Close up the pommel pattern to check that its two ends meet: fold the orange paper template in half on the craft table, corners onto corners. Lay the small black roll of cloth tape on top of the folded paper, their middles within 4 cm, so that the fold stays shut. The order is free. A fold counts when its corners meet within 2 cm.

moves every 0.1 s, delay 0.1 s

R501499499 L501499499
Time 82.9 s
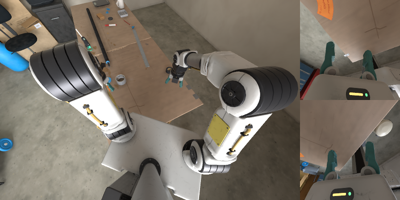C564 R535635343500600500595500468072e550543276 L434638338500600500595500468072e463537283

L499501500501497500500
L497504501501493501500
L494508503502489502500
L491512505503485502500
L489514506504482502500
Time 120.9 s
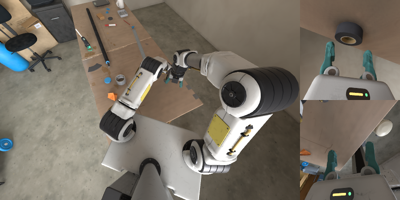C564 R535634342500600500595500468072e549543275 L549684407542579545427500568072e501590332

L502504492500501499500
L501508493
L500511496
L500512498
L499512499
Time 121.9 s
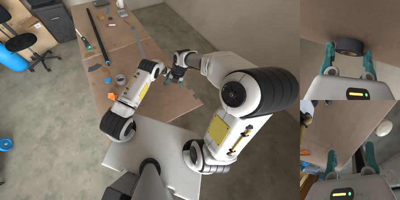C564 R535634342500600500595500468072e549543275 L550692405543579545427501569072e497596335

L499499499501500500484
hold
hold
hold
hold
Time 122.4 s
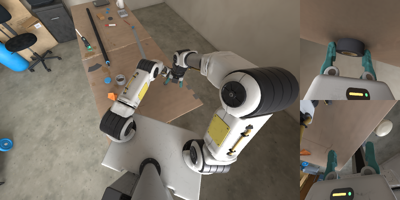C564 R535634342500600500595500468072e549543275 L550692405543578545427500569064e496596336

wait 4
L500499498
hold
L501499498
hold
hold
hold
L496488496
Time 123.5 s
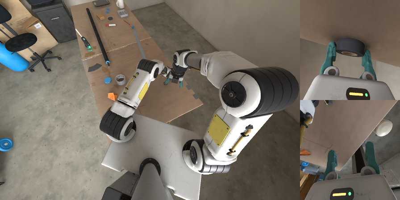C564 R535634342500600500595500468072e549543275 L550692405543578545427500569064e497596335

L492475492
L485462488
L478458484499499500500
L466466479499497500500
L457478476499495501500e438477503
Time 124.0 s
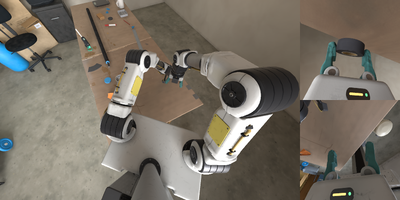C564 R535634342500600500595500468072e549543275 L541676399541579546426500567064e480579337

L451486477500493500500e439485500
L449494476500493500500
L449497477500493499500
L449497477500493500500
L448497477500492500500
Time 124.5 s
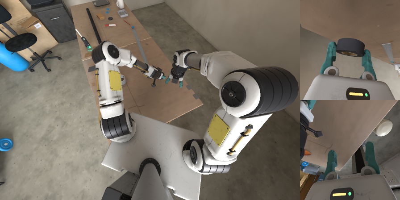C564 R535635342500600500595500468072e550543275 L516672388535578551418500557064e451574334

L448498477500492500500
L448498477499492500500
L449498477499492500500
L449498476500492500500
L448498476500492500500
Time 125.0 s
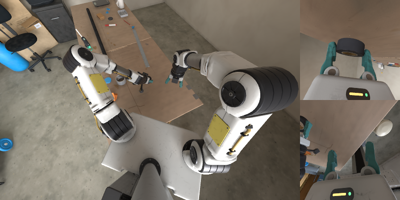C564 R535635342500600500595500468072e550543276 L490671377528579555411500545064e431571322

L448498477500492500500
L448498477500492501500
L448498477500492501500
L449498476500492500500
L449498476500492500500
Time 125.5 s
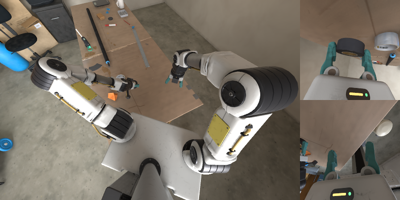C564 R535635343500600500595500468072e550543276 L463671366520579558405500532064e416569303

L448497477500492500500
L448497476500492500500
L449498476500492500500
L449498477500492501500
L450499478500492501500
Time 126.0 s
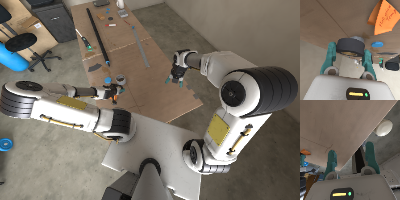C564 R535635343500600500595500468072e550543276 L437670354512579561402500519064e411567280

L455508481500493500500
L464518485500494500500
L480519493
L494515501
L504512509
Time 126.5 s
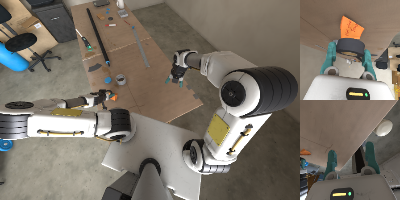C564 R535635343500600500595500468072e550543276 L422678350507579561401500511064e407574271

L507512513
L506515512
L502518507
L499519504
L498517502
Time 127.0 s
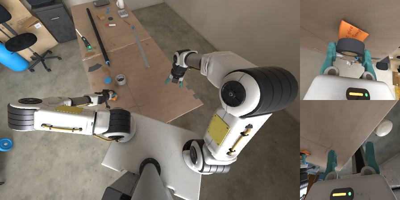C564 R535635343500600500595500468072e550543276 L423687355507579561401500511064e403583278

L498514501
L498511500
L499508499
L500505499
hold
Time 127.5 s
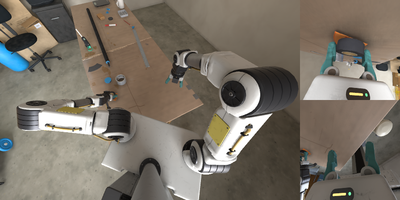C564 R535635343500600500595500468072e550543276 L422692355507579561401500511064e401589279

hold
hold
L501499499
hold
L502499500
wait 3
L501499499500500500510
hold
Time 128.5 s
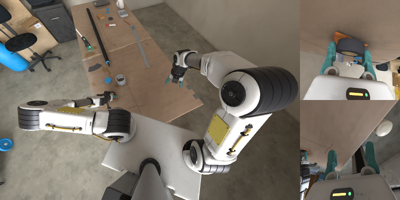C564 R535635343500600500595500468072e550543276 L423692355507579561401500511064e401589279

hold
hold
L500498499
L500492499
L501484499
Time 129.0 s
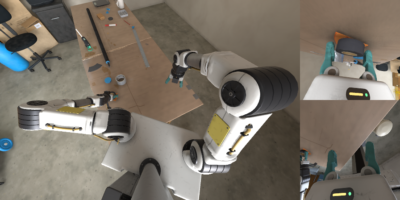C564 R535635343500600500595500468072e550543276 L423690355507579561401500511072e401588279

L502472497
L504463493
L508456487
L512454481
L512462480
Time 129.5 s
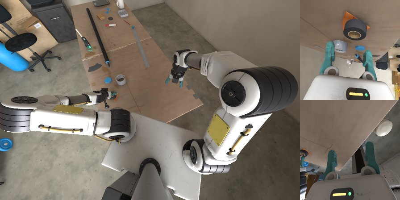C564 R536635343500600500595500468072e550543276 L425672351506579561401500510072e409569273

L510474483
L506487490
hold
hold
hold
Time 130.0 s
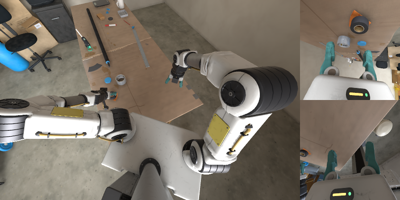C564 R535635343500600500595500468072e550543276 L428666346506579561401500511072e414563267

hold
hold
hold
hold
hold
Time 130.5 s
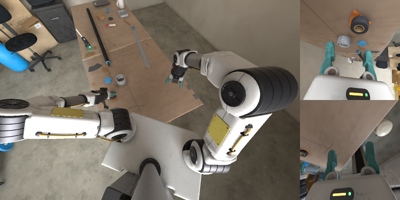C564 R535635343500600500595500468072e550543276 L428666346507579561401500511072e414563267

hold
hold
hold
hold
hold
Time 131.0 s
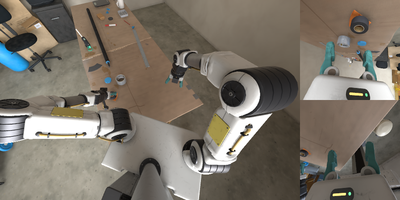C564 R535635343500600500595500468072e550543276 L428666346507579561401500511072e414563267

done
